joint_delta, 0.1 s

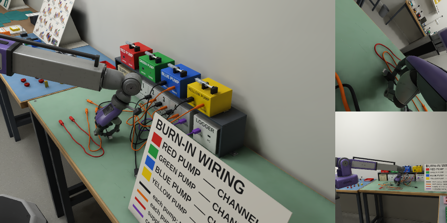R joints 11 76 272 -5 -110 149, 666 -137 813, 1 23 -97, -97 -25 -7, 0, tips 17 35 104, 19 62 104, 7 32 69, -8 28 64, -17 31 56. Torso joints 704. Base. Camera 699 -1198 1530, 15 85 -51, 98 -18 -1

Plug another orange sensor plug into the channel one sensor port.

R515499520480503466501t501507497i501494497m500500500r500500498l501500501 B500500500
